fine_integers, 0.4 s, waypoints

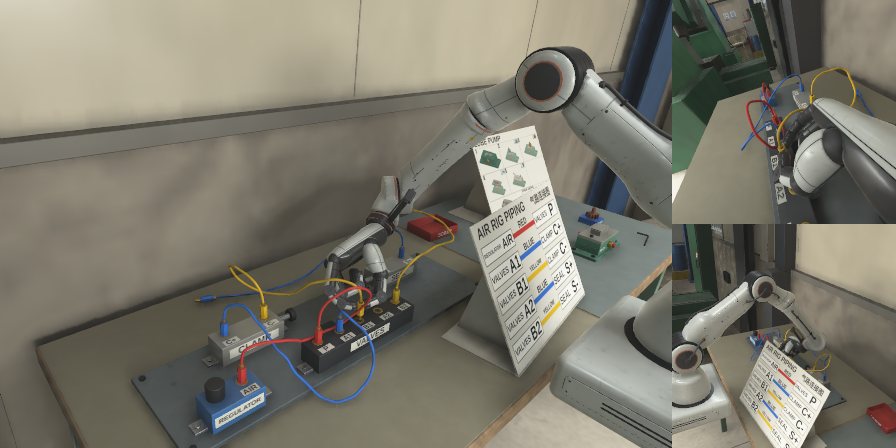R 537 245 75, -64 33 -69, 50 86 -5, 0, tips 23 53 154, 26 82 156, 7 57 91, -14 58 81, -31 58 73. Base. Camera 2 839 627, 66 -63 -42, -67 -74 5
53683,24453,7492,-6300,-22530,-2016,0,2333,5288,15436,2581,8245,15613,734,5692,9075,-1431,5818,8051,-3076,5846,7320,0,0,0

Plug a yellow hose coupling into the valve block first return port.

53713,24496,6854,-6299,-22531,-2026,7,2751,7399,14211,2946,6238,14410,731,5684,9073,-1462,5850,8019,-3016,5842,7312,2,-7,0
